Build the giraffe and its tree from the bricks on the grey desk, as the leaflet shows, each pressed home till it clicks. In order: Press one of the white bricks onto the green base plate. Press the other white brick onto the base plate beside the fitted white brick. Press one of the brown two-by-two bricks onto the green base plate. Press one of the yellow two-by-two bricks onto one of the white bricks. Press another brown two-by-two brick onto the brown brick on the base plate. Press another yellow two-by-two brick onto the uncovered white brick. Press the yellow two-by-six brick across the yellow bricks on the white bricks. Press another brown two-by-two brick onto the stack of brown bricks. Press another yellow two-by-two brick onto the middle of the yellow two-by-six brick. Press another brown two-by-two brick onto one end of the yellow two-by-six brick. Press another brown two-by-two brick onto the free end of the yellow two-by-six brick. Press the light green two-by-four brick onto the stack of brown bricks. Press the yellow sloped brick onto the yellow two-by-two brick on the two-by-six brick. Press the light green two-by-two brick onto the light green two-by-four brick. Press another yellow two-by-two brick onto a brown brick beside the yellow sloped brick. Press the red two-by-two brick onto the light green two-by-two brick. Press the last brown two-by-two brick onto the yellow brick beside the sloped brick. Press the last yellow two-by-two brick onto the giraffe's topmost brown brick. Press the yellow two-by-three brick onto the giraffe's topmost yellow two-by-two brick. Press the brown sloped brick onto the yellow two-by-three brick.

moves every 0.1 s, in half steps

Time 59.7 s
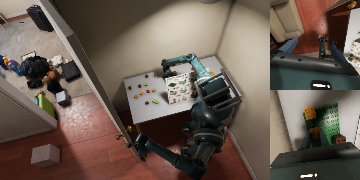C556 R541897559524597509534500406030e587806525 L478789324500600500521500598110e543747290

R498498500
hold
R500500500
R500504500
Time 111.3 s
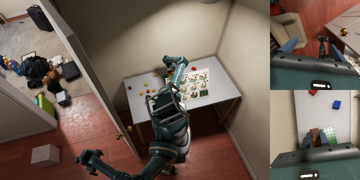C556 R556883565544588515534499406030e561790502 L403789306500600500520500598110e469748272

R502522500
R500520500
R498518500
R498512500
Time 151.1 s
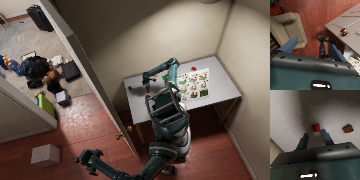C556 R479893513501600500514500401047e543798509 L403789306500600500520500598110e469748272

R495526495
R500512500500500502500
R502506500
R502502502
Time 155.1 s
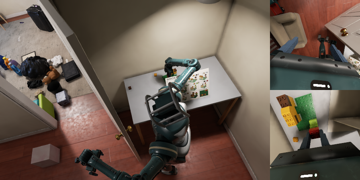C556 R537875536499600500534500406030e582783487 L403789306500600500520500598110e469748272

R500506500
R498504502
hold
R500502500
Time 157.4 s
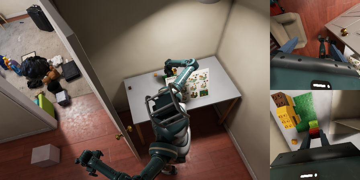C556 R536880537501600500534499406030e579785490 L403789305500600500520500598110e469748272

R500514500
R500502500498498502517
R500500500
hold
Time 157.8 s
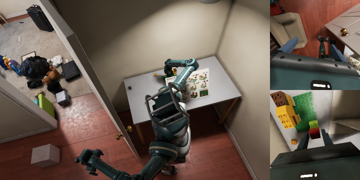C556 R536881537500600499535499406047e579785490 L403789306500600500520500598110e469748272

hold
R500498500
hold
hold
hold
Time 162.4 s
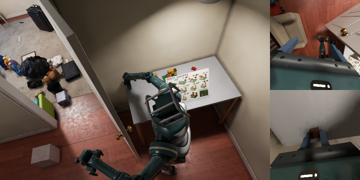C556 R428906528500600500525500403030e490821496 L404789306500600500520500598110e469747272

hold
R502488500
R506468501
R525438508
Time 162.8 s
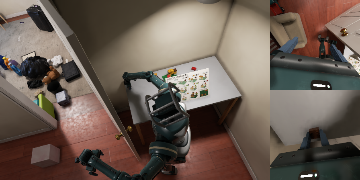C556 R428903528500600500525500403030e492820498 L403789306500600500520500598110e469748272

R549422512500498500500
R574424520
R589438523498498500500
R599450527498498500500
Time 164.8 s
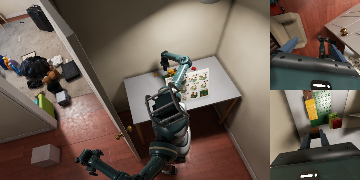C556 R531872557499600499534499406030e568787498 L403789306500600500520500598110e469747272

R570518520
R539520511
R515516505
R500512500
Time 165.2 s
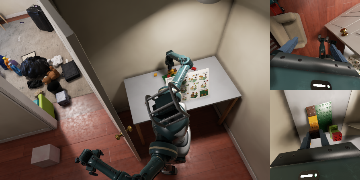C556 R541875560499600499534499406030e570789497 L403789306500600500520500598110e469747272

R498508500
hold
R500502500
hold
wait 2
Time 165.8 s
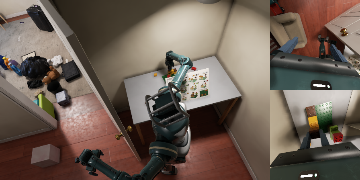C556 R541876560499600499534499406030e569789498 L403789306500600500520500598110e469747272

R500508498
R501516496500498498500
R498518498
R498514500
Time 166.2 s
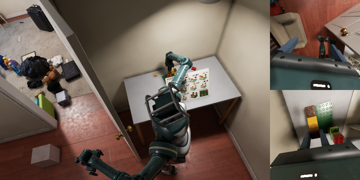C556 R541879559500600499535499406030e569789498 L403789306500600500520500598110e469747272

R500510500
R502506500
R502508500
R502508500498500500500
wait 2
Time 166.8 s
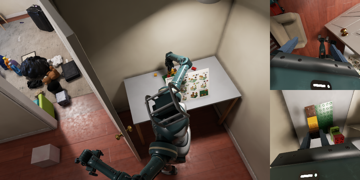C556 R541879559500600499535499406030e568790499 L403789306500600500520500598110e469747272

R502504500
R502500500498502500500
hold
R502502500
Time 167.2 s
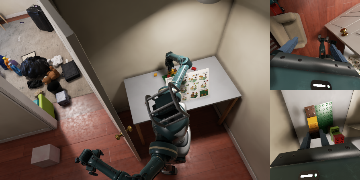C556 R541879560500600499534499406030e568790499 L403789306500600500520500598110e469748272

R500504500
R500506500
hold
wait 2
R500512500
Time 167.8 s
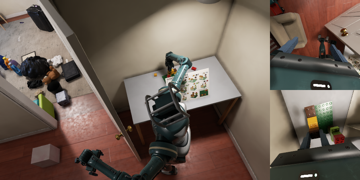C556 R541880559500600499534499406030e568790499 L403789306500600500520500598110e469747272

R500520500
R500524500
R500526498
R500528498
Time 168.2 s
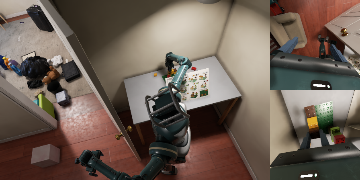C556 R541880559500600500534500406030e567790499 L403789305500600500520500598110e469747272

R500526500
R500516500
R500504500498500500517
R500502500
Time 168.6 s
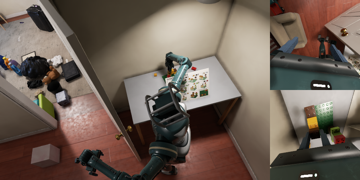C556 R541881560500600499534499406038e567790499 L403789306500600500520500598110e469748272

R500500500
hold
hold
hold
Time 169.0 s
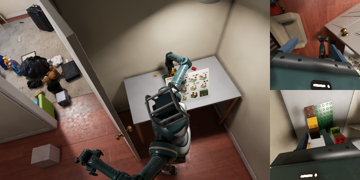C556 R541881559500600499534499406047e567790499 L403789306500600500520500598110e469747272

R500486500
R496470497500496500500
R480460485500482500500
R458460473500466500500e516488489
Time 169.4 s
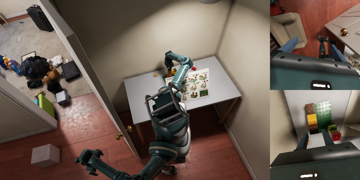C556 R538875557500600499542499409047e569788498 L403789306500600500520500598110e469747272

R436476469500454500500
R425494473500446500500
R422512483500444500500
R424518495500444500500
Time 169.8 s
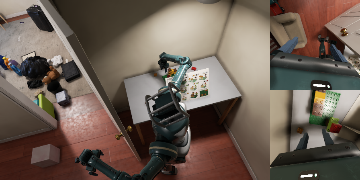C556 R523874553501600499573499431047e568787498 L403789306500600500520500598110e469747272

R427524510500444502500
R433528523500444502500
R440534532500444500500
R445540539500444500500
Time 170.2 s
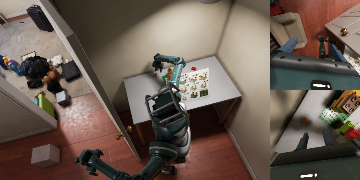C556 R510880558500600500594499466047e556792505 L403789306500600500520500598110e469747272

R454552545500444500500
R462560544500446500500
R474562534502458500500
R486556522502470500500
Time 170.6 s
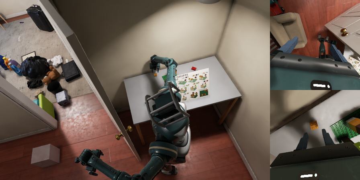C556 R503892565500600500600500499047e540800509 L403789306500600500520500598110e469747272

R496542512502484500500
R499526504
R502512500500500500500
R500506500
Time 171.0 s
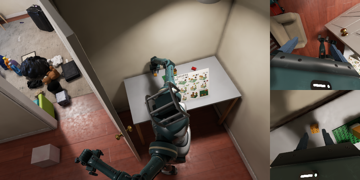C556 R502897566500600500600500503047e535803510 L403789306500600500520500598110e469747272

hold
hold
hold
R500514502
R500530502
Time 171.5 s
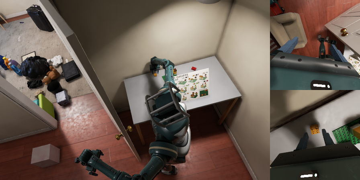C556 R502899566500600500600500503047e533804510 L403789306500600500520500598110e469747272

R500540500
R500538502500500500460
R500528500500500500460
R500516500502500500460
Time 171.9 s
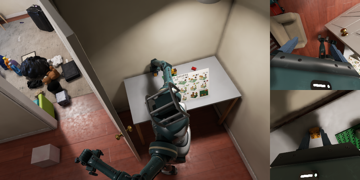C556 R502906566500600500600500503032e529809509 L403789306500600500520500598110e469747272

R500506502502500500463
hold
hold
hold
hold
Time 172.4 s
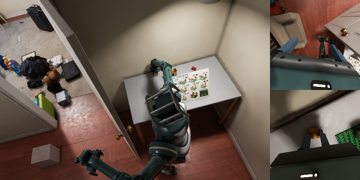C556 R502906567500600500600500503030e528809509 L403789306500600500520500598110e469747272

R500490498500502500500
R501474496500506500500
R505444493500522500500
R509424483500536500500
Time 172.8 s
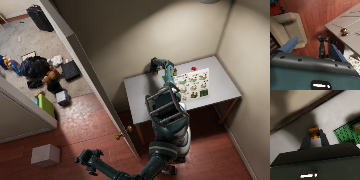C556 R503898566500600500600500493030e533805510 L403789306500600500520500598110e469747272

R519414471498548502500
R529418462498554502500
R539424460498556500500e595466475
R545432459498556500500e588472468
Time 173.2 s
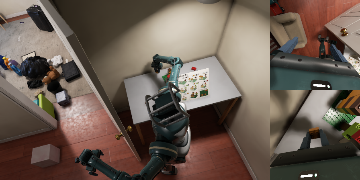C556 R509881558500600500590500457030e551795507 L403789306500600500520500598110e469747272

R555442463498558500500
R564448468498558500500
R572452480500556500500
R580458493500556500500
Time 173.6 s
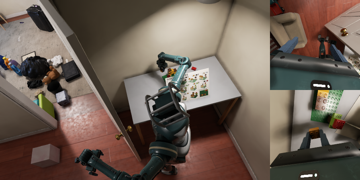C556 R523871553500600500565500424030e567789499 L403789306500600500520500598110e469747272

R585466510498556500500
R585478524498552502500e528496480
R572498530500538500500
R552516529500526500500
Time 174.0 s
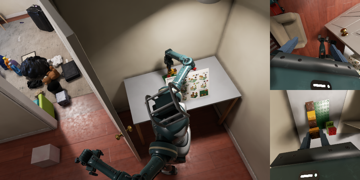C556 R539868558499600499538499407030e573787495 L404789306500600500520500598110e469748272

R525520518
R507516507
R500510500
R500506500
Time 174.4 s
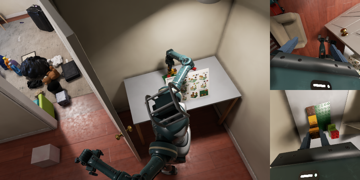C556 R541871559499600499535499406030e572788496 L403789306500600500520500598110e469748272

R500504500
R500504500
hold
hold
hold
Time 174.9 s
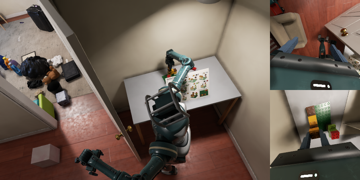C556 R541871559499600499535499406030e572788496 L403789306500600500520500598110e469748272

R498508502500502498500
R498516502
R500518502
R500514502
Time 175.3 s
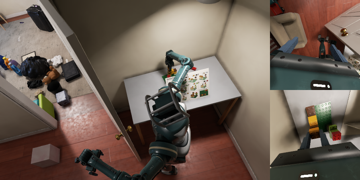C556 R541874560500600499534499406030e571789497 L403789306500600500520500598110e469748272

R500510500
R500508500
hold
hold
hold
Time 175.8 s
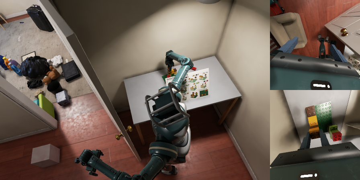C556 R541875560500600499534499406030e570789497 L403789306500600500520500598110e469748272

R500514500
R500520500
R500524500
R500526500
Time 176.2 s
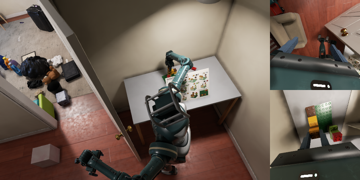C556 R541875560500600499534500406030e570790498 L403789305500600500520500598110e469748272

R500528500
hold
R500516500
R500504500500498500517
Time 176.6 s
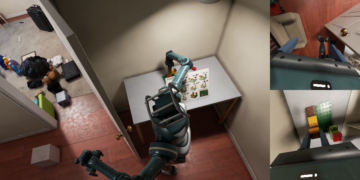C556 R541875560500600499534499406031e570790498 L403789305500600500520500598110e469748272

R500502500
R500498500500500500500
hold
hold
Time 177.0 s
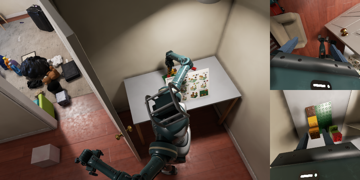C556 R541876559500600499534499406047e570789497 L403789306500600500520500598110e469748272

hold
R500492500
R500478500
R500462500e512494492
